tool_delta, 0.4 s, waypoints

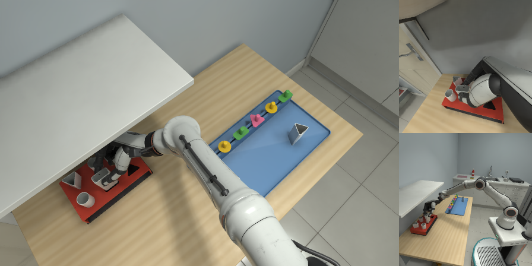R -294 698 227, -57 64 -52, -66 3 75, 8, tips 21 44 177, 22 84 179, 9 62 98, -14 58 87, -31 57 78. Base. Camera 839, -2 89 46, 100 2 0

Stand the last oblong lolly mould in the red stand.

R493500505500501499492t501506498i501494498m500499500r500500500l501500500 B500500500
